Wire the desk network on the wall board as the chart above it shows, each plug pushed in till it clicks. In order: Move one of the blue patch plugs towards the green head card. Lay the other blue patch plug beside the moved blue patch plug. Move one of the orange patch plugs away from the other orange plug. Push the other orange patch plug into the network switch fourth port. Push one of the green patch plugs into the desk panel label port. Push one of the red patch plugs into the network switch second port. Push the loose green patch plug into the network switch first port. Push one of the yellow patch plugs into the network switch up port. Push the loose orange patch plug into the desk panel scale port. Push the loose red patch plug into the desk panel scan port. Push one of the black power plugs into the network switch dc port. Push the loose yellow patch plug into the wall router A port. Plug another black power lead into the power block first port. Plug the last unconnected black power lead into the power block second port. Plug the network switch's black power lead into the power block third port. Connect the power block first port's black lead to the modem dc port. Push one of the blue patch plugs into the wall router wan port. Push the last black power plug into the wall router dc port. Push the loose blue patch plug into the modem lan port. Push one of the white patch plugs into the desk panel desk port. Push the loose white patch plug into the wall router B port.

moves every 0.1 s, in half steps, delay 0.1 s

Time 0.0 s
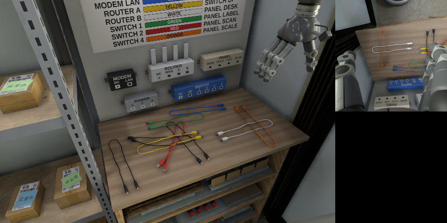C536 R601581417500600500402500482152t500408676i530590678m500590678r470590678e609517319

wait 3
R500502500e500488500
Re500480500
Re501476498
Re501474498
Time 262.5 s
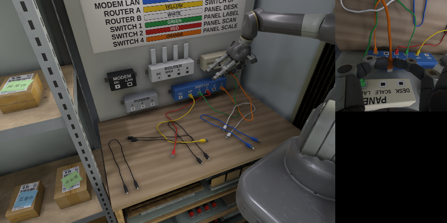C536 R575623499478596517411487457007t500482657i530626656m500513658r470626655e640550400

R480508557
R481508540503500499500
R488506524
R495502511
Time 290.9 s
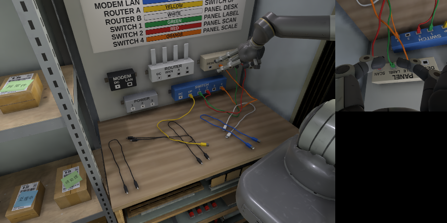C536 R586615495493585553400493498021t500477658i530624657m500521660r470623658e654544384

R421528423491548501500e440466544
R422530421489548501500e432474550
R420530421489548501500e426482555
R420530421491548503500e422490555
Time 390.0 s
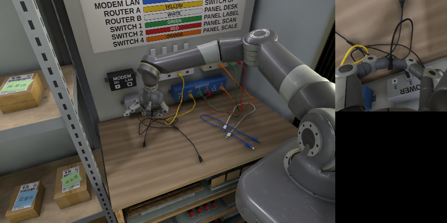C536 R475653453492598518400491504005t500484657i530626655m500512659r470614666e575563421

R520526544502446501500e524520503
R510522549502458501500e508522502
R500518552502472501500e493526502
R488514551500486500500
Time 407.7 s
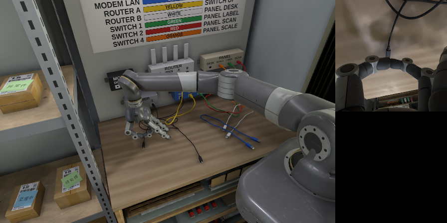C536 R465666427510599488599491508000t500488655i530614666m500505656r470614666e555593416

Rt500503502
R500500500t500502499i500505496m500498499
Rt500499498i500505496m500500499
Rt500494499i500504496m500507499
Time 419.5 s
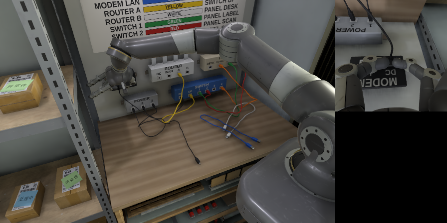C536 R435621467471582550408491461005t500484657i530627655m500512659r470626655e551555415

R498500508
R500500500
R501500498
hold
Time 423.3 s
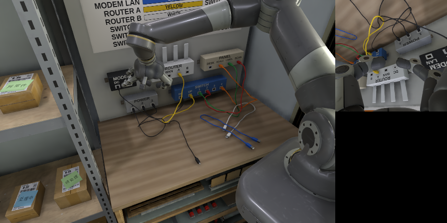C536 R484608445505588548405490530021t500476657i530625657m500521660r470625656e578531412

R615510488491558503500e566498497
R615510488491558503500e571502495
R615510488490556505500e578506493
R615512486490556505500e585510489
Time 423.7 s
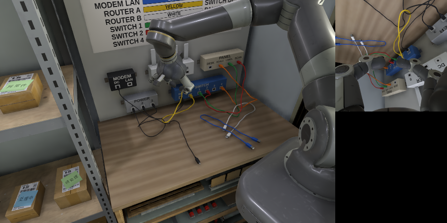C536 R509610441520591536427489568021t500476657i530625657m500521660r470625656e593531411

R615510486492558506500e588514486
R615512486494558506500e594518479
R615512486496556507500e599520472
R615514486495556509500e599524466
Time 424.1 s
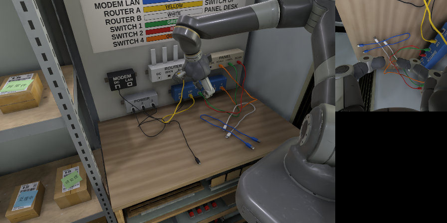C536 R535612438526594521463490592021t500476657i530625657m500521660r470625656e614534408

R607520487496554507500e593530464
R596532488498548508500
R583548490498540506500
R574562492499536504500
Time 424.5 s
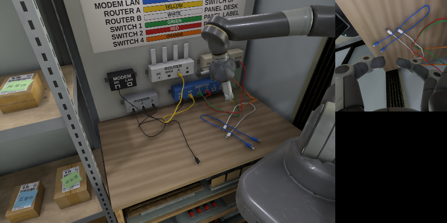C536 R559617434525597508503491600021t500476657i530625657m500521660r470625656e636542400

R565570493501532504500e556558474
R561572492501530504500e555562471
R561574492501530504500e552558466
R563574492503530505500e550556459
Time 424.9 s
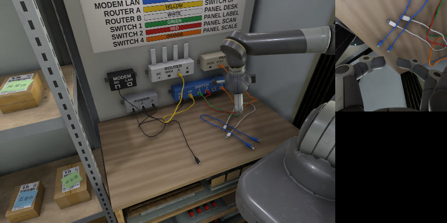C536 R574632432522598502529491595021t500476657i530625657m500521660r470625656e649554393

R561574492503530503500e549556457
R561572492503530503500e546558454
R557570493503528505500
R553564491503526505500
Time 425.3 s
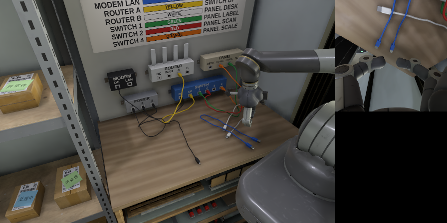C536 R588649431519598499551491586021t500476657i530625657m500521660r470625656e660567383

R544552493503520503500
R531536495502514501500
R515518498
R504506499500502500500
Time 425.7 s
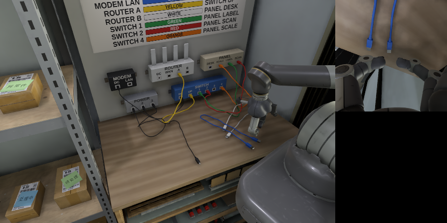C536 R598661429516599497564492576021t500476657i530625657m500521660r470625656e666575375

hold
hold
hold
hold
hold
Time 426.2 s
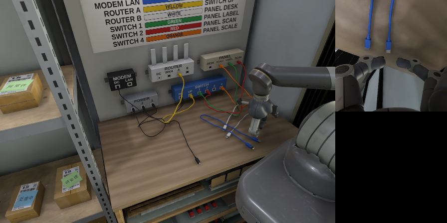C536 R598662429516599497565492575021t500476657i530625657m500521660r470625656e666575374

hold
R499500502
hold
R500500500
hold
R497506501
R494516505501502498500e496520507
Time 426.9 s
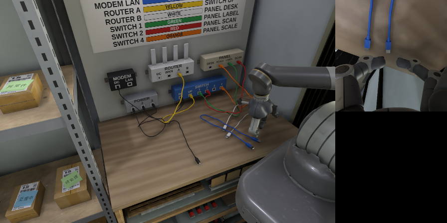C536 R598662429516599497565492575021t500476657i530625657m500521660r470625656e666575374

R489530507e492528512
R485546508500502500500
R487550507500504500500
R492542504
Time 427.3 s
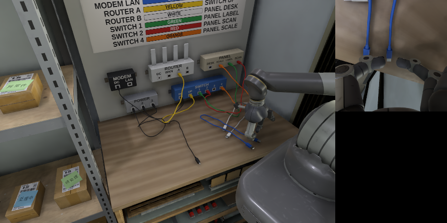C536 R596670431516599497567492574021t500476657i530625657m500521660r470625656e664581377

R497530503
R500516500
R505510504t500500501
R513510512t500500501
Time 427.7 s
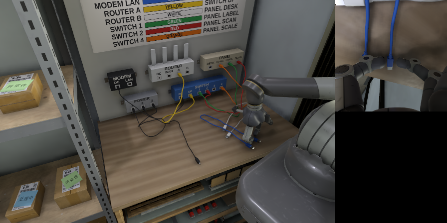C536 R595675431516599496567492574021t500477657i530625657m500521660r470625656e663584379

R514510515503500499500
R508510509
R500506500t500500501
R495506494t500499502
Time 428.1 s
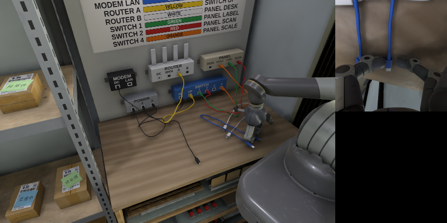C536 R598676434515599497567492574019t500478657i530625657m500521660r470625656e663584378

R494506492e498512499
R495508494e498514499
R497506497t500497501e497504503
hold
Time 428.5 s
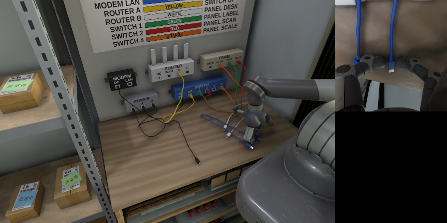C536 R597677433516599497567492574019t500478658i530625657m500521660r470625656e663586378

hold
R500502500t500497502
Rt500497502
hold
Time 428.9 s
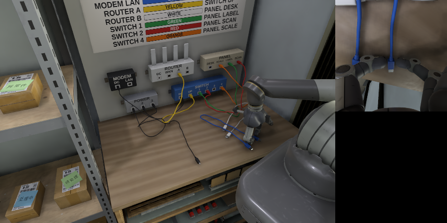C536 R597677433516599497567491574019t500478657i530625657m500521660r470625656e663586378

Rt500504501m500495500
hold
hold
Rt500503500m500495500
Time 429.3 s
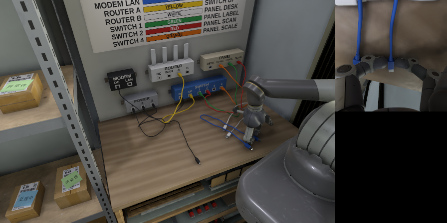C536 R596677433516599497567491574013t500481658i530625657m500517660r470625656e663586378

Rt500501499m500495498r500499501
Rt500509495i500495504m500483490r500495505
Rt500516490i500493506m500473481r500493506
Rt500518488i500493506m500471479r500492507
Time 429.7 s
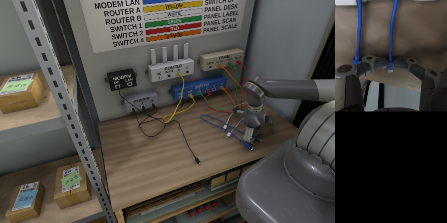C536 R597677433516599497567491574008t500482657i530622659m500514659r470623658e663586378

R500496500t500519489i500492506m500471480r500490507
R500488500i500492506m500472482r500493505
R500472500t500515492i500492506m500477486r500492505
R500454500t500511494i500492505m500481489r500492505
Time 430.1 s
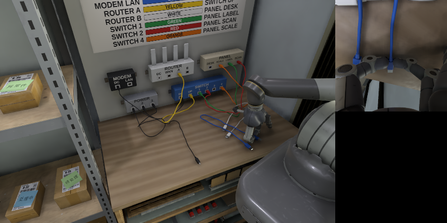C536 R597675433516599497567491574007t500483657i530613666m500514659r470611668e663585378

R500450500t500508496i500492505m500486493r500492505
R500458500i500492505r500492505e503476499
R498474499i500492505r500494503e500492500
R500488500
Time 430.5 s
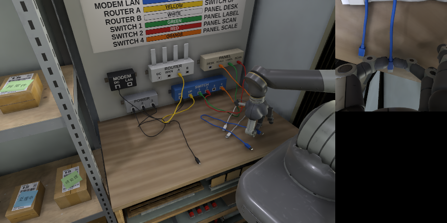C536 R597665433516599498567491574008t500483657i530604672m500514659r470602674e664579378

R500498500i500497501
Rr500498501
hold
R500508500i500497501r500497501
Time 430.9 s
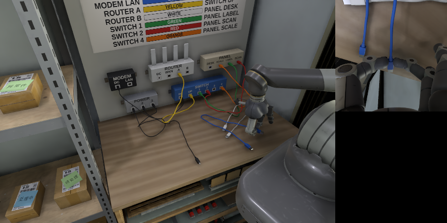C536 R597665433516599497567491574008t500483657i530599675m500514659r470598675e664579378

R500524500
R500540500i500496502
R499550502r500499500
R500544500
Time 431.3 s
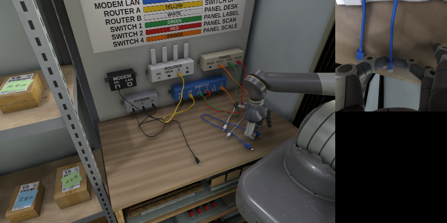C536 R597671433516599497567491574008t500483657i530596676m500514659r470596676e664581378

R500526500500500500500t500510495m500484491e498520499
R501514498t500512494i500499500m500481489e498514499
Rt500514492m500478486e498510499
Rt500515491m500475484
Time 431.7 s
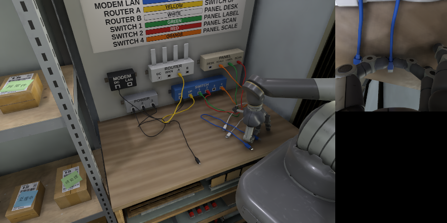C536 R596676433517599499567489574008t500483657i530597675m500514659r470595676e663585378

Rt500517489m500472481
Rt500519488m500470478
R500500500500500500500
hold
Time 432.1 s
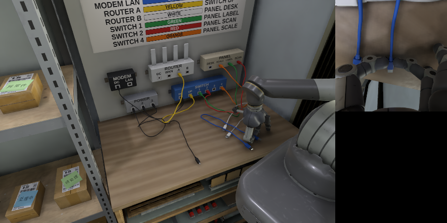C536 R596676433518598500567488573007t500483657i530597675m500514659r470595676e663585378

hold
hold
R500500500500500500500
hold
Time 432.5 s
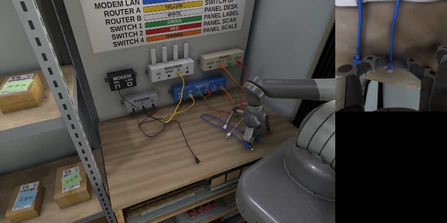C536 R597676433518598500567488573007t500483657i530596675m500514659r470595676e663585378

hold
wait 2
R500502500497500501500t500510495i500499500m500483491
R500506500493500502500t500500499i500499500m500499500
R500506500492500504500t500498500i500499500m500501500
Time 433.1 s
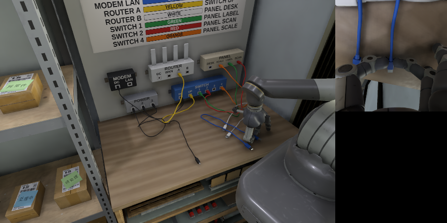C536 R597676433518598500567488573007t500483657i530596675m500514659r470595676e663585378

Rt500497500i500499501m500502500
R502506501t500497500m500503499
Rt500495500i500506497m500505499r500509496
Ri500512493m500505500r500517491
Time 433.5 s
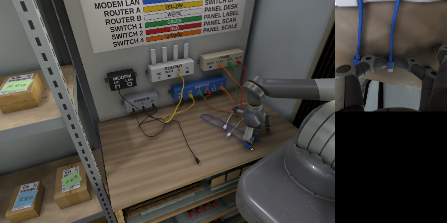C536 R596676433517599499567489574013t500480657i530599674m500517660r470595676e663585378

Rt500498500i500521487r500517490
Ri500518488m500501501r500516489
Ri500514489r500514489
R500500500t500500501i500507494
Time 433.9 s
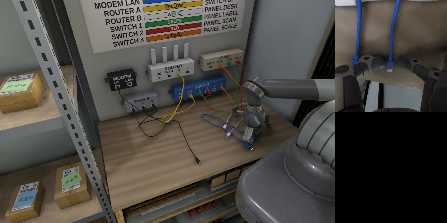C536 R597677433516599498567491574021t500477657i530618663m500521660r470613666e663585378

Rr500507495
R500502500
R500504500r500502499
hold
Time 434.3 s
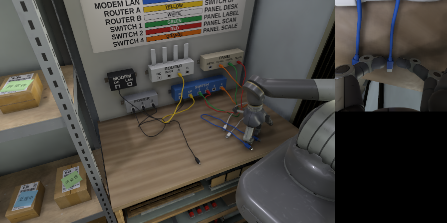C536 R597677433516599497567491574021t500477658i530625657m500521660r470625657e663585378

hold
hold
R500502500t500504501m500495500
R500498500
Rm500495500
